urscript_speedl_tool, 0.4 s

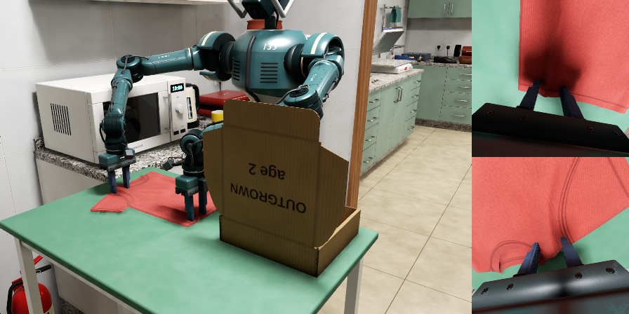R -381 514 1233, -1 100 0, -59 0 -81, 41. L -113 514 1039, 0 100 0, 60 0 80, 41. Base. Camera 528, 0 32 95, 100 0 0

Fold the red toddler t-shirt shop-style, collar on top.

speedl(in_tool([0.000, -0.009, 0.001, 0.02, 0.01, 0.00]), a=5) # right
rq_move(175) # right
speedl(in_tool([0.001, 0.010, 0.000, 0.01, 0.00, 0.00]), a=5) # left
rq_move(174) # left
set_base([0.000, 0.000, 0.000])
